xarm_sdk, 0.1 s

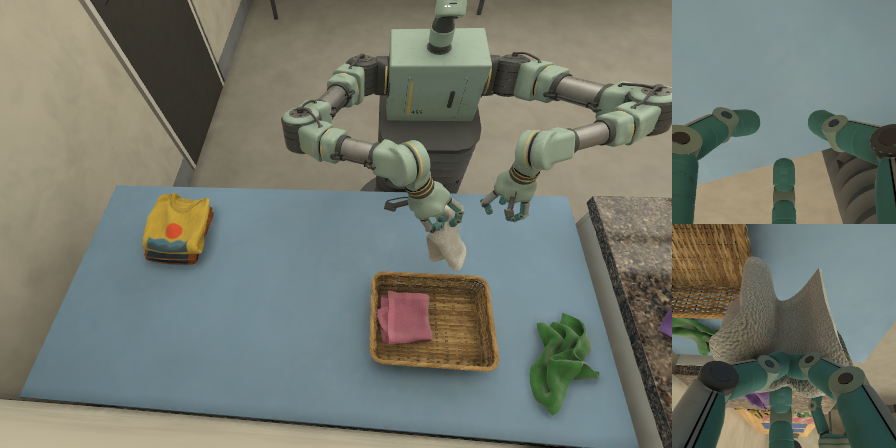R 528 5 1058, 6 46 -88, -87 45 18, 4, tips 0 -2 145, 1 7 146, -19 8 144. L 435 175 989, 0 0 -100, 18 -98 0, 41, tips 0 29 147, 25 -14 147, -24 -14 147. Base. Camera 978 -167 1835, -49 -10 -87, -8 99 -7
right.set_servo_cartesian([527.9, 4.8, 1057.7, 168.6, 25.7, -122.5])
right.set_gripper_position(23)
right.move_thumb(0.0, -2.2, 144.7)
right.move_index(1.1, 6.6, 146.2)
right.move_middle(-19.4, 8.1, 143.9)
left.set_servo_cartesian([435.4, 175.5, 989.4, -179.8, 0.1, 10.5])
left.set_gripper_position(247)
left.move_thumb(0.0, 29.0, 146.7)
left.move_index(25.1, -14.4, 146.7)
left.move_middle(-24.4, -14.1, 146.8)
base.move(0.0, 0.0, 0.0)

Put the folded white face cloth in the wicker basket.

right.set_servo_cartesian([530.0, 6.8, 1058.7, 168.5, 25.8, -122.6])
right.set_gripper_position(212)
right.move_thumb(0.0, 24.7, 123.8)
right.move_index(-32.3, -18.6, 108.2)
right.move_middle(13.4, -7.7, 119.9)
left.set_servo_cartesian([435.2, 175.6, 989.4, -179.9, 0.0, 10.5])
left.set_gripper_position(249)
left.move_thumb(0.0, 28.4, 146.8)
left.move_index(24.8, -14.9, 146.9)
left.move_middle(-24.7, -14.1, 146.9)
base.move(0.0, -0.1, 0.0)
